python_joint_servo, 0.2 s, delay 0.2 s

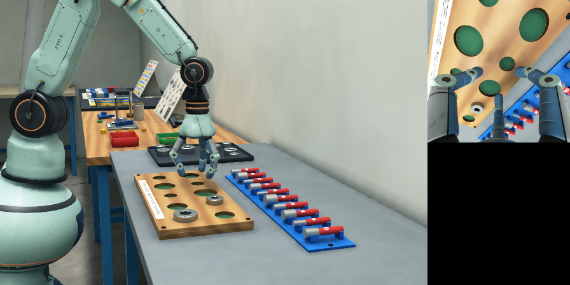R joints 23 10 121 4 41 -26, 347 -152 52, -1 -1 -100, 100 1 -1, 64, tips 0 -40 146, 35 20 146, -35 20 146. Torso joints 243. Base. Camera 53 -1337 380, 27 94 -20, 96 -27 0
arm.servo_j([0.394, 0.167, 2.104, 0.076, 0.723, -0.455])
arm.gripper.move(0.064)
arm.move_thumb(0.000, -0.040, 0.146)
arm.move_index(0.035, 0.020, 0.146)
arm.move_middle(-0.035, 0.020, 0.146)
torso.move(0.243)
base.move(0.000, 0.000, 0.000)

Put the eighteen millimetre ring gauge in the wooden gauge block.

arm.servo_j([0.147, 0.185, 2.063, 0.032, 0.736, -0.179])
arm.gripper.move(0.065)
arm.move_index(0.035, 0.021, 0.146)
arm.move_middle(-0.035, 0.021, 0.146)
